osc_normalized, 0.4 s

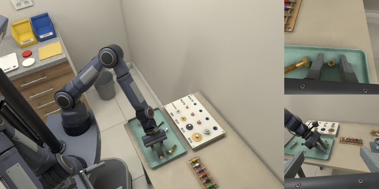R 297 -270 263, 80 49 -34, 54 -84 6, 110. L 492 -101 23, 22 -67 -70, -95 -31 0, 31. Base. Camera 471 -577 1023, -3 66 -75, 99 -8 -11

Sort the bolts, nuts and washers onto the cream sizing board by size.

[-0.002, 0.000, 0.001, 0.000, 0.000, 0.000, -1.00, 0.000, -0.002, -0.006, -0.010, -0.009, 0.000, 1.00, 0.000, 0.000, 0.000]
